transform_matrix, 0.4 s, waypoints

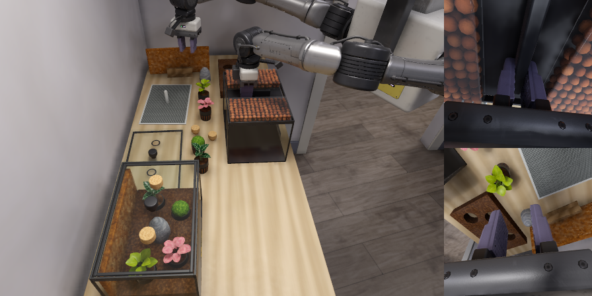R 530 -481 246, 0 0 -100, 68 -74 0, 32. L 465 -196 187, 0 0 -100, 49 87 0, 12. Base. Camera 976 468 739, -38 -61 -70, -85 53 0
right matrix: 0.737 0.676 -0.002 0.530 0.676 -0.737 0.003 -0.481 0.001 -0.004 -1.000 0.246; gripper: 0.032
left matrix: -0.870 0.492 0.004 0.465 0.492 0.870 0.001 -0.196 -0.003 0.003 -1.000 0.187; gripper: 0.012
base: 0.000 0.000 0.000

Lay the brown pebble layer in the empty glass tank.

right matrix: 0.737 0.676 -0.002 0.530 0.676 -0.737 0.003 -0.481 0.001 -0.003 -1.000 0.247
left matrix: -0.871 0.492 0.001 0.466 0.492 0.871 0.003 -0.196 0.001 0.003 -1.000 0.079; gripper: 0.000
